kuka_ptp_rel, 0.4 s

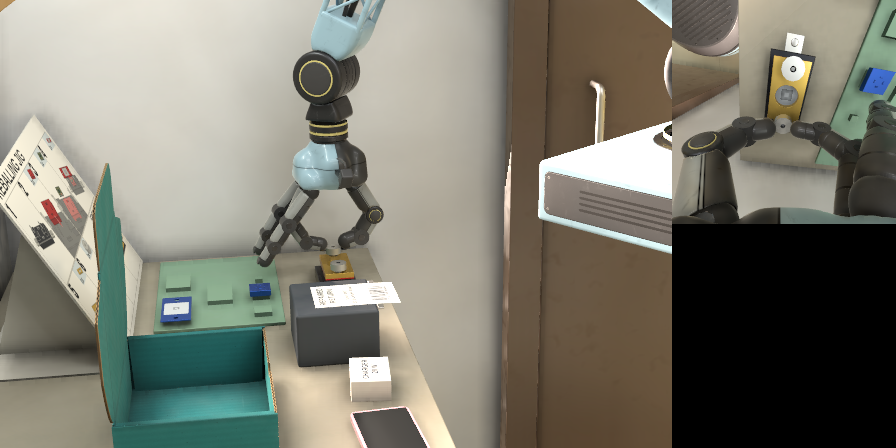R joints -27 38 0 119 1 24 -36, 561 255 54, -1 1 -100, 48 88 0, 17, tips 0 -22 158, 30 113 167, 0 18 159, -30 110 168. Torso joints 586. Camera -704 1350 642, 72 -62 -31, -66 -75 -3

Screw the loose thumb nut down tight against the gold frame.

PTP_REL {A1 -9.31, A2 0.64, A3 -11.53, A4 -0.08, A5 17.20, A6 1.38, A7 32.22}
GRIP(1.6)
SET_thumb({thumb_x 0.0, thumb_y 3.3, thumb_z -1.6})
SET_index({index_x 0.0, index_y -3.4, index_z 1.6})
SET_middle({middle_x 0.0, middle_y -4.2, middle_z -1.5})
SET_ring({ring_x 0.0, ring_y -6.0, ring_z 3.5})
SET_torso({t1 -1.7})
